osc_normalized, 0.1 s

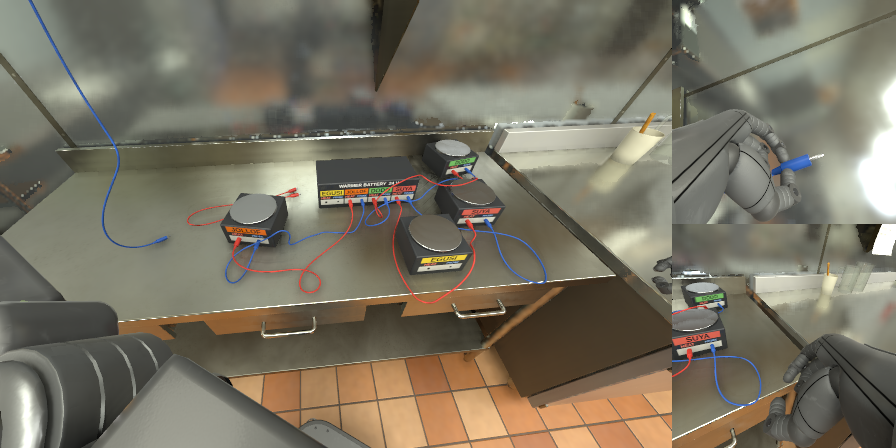R 560 -358 209, 20 51 -84, 94 -34 2, 10, tips 14 24 91, 14 56 92, 5 37 62, -8 34 55, -18 33 50. L 394 667 683, 94 12 32, 5 -97 23, 1, tips 14 -29 91, 17 -47 91, 5 -37 53, -8 -36 47, -19 -35 43. Base. Head 25 45. Camera 126 35 562, 64 30 -71, 42 -91 0

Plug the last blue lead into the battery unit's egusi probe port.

[0.000, 0.000, 0.000, 0.000, 0.000, 0.000, 0.75, 0.000, 0.000, 0.000, 0.000, 0.000, 0.000, 0.000, 0.000, 0.000, 0.000, 0.000, 0.000, 0.000, 0.000, 0.000, 0.089, -0.074, -0.133, -0.063, 0.055, -0.038, 1.00, 0.000, 0.000, 0.000, 0.000, 0.000, 0.000, 0.000, 0.000, 0.000, 0.000, 0.000, 0.000, 0.000, 0.000, 0.000, 0.000, 0.000, 0.000, 0.000, 0.000]
